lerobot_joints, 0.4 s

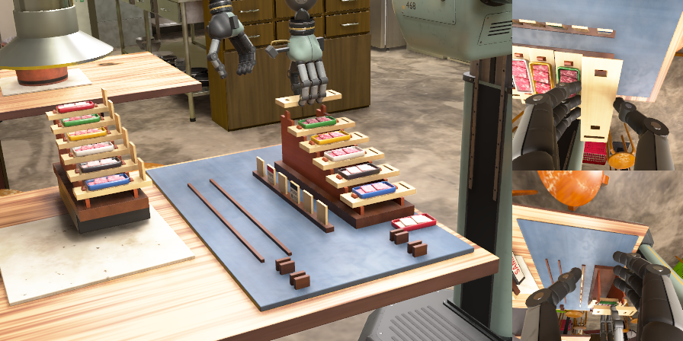R joints 129 71 -127 107 -81 25 -69, 450 -388 232, -6 25 -97, -97 -23 0, 47, tips 0 -33 145, 23 31 147, 0 32 147, -23 32 146. L joints 119 -15 -108 99 -60 23 -63, 365 -154 202, 0 0 -100, 2 -100 0, 44, tips 0 32 145, 23 -30 146, 0 -30 147, -23 -31 146. Torso joints 691. Base. Camera 1080 1266 616, -36 -87 -35, -92 40 -5
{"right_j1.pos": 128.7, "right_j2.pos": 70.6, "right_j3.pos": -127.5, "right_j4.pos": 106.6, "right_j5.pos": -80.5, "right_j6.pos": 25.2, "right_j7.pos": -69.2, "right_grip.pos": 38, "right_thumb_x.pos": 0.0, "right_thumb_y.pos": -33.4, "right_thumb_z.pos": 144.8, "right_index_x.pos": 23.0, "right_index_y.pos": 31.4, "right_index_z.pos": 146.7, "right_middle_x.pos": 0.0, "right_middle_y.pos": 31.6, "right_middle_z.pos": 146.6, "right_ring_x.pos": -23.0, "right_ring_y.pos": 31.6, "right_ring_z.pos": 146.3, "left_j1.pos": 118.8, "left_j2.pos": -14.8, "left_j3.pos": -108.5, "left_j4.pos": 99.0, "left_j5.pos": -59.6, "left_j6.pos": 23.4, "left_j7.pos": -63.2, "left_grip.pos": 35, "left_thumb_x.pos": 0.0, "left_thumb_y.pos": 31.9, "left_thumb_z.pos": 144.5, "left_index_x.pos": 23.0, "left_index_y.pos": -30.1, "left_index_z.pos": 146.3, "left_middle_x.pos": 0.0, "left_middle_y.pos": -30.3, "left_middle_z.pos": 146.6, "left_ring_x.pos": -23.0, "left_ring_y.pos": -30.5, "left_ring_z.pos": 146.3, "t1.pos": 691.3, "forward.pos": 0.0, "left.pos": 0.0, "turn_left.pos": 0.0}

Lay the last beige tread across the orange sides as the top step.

{"right_j1.pos": 128.7, "right_j2.pos": 70.7, "right_j3.pos": -127.5, "right_j4.pos": 106.6, "right_j5.pos": -80.5, "right_j6.pos": 25.2, "right_j7.pos": -69.2, "right_grip.pos": 38, "right_thumb_x.pos": 0.0, "right_thumb_y.pos": -34.3, "right_thumb_z.pos": 144.9, "right_index_x.pos": 23.0, "right_index_y.pos": 31.5, "right_index_z.pos": 146.7, "right_middle_x.pos": 0.0, "right_middle_y.pos": 31.0, "right_middle_z.pos": 146.6, "right_ring_x.pos": -23.0, "right_ring_y.pos": 31.8, "right_ring_z.pos": 146.3, "left_j1.pos": 118.3, "left_j2.pos": -15.6, "left_j3.pos": -108.9, "left_j4.pos": 98.7, "left_j5.pos": -59.1, "left_j6.pos": 23.0, "left_j7.pos": -64.1, "left_grip.pos": 24, "left_thumb_x.pos": 0.0, "left_thumb_y.pos": 11.0, "left_thumb_z.pos": 138.8, "left_index_x.pos": 23.0, "left_index_y.pos": -18.3, "left_index_z.pos": 143.5, "left_middle_x.pos": 0.0, "left_middle_y.pos": -17.4, "left_middle_z.pos": 143.6, "left_ring_x.pos": -23.0, "left_ring_y.pos": -17.7, "left_ring_z.pos": 143.3, "t1.pos": 691.3, "forward.pos": 0.1, "left.pos": 0.1, "turn_left.pos": 0.0}
